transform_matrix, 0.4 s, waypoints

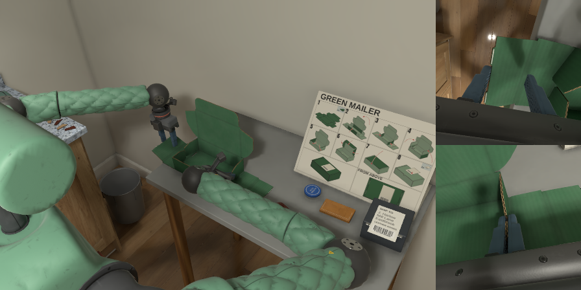R 748 116 35, 82 0 -57, 0 -100 0, 2. L 770 438 40, 0 -8 -100, -2 -100 8, 54. Base. Camera -44 -540 1007, 58 52 -63, 62 -78 -7
right matrix: 0.575 -0.005 0.818 0.748 -0.002 -1.000 -0.004 0.116 0.818 0.000 -0.575 0.035; gripper: 0.002
left matrix: 1.000 -0.021 0.001 0.770 -0.021 -0.996 -0.081 0.438 0.003 0.081 -0.997 0.040; gripper: 0.054
base: 0.000 0.000 0.000

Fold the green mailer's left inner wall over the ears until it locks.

right matrix: 0.575 -0.025 0.818 0.749 -0.015 -1.000 -0.021 0.117 0.818 0.000 -0.575 0.034; gripper: 0.000
left matrix: 1.000 -0.012 -0.001 0.770 -0.012 -0.996 -0.088 0.414 0.000 0.088 -0.996 0.063; gripper: 0.052
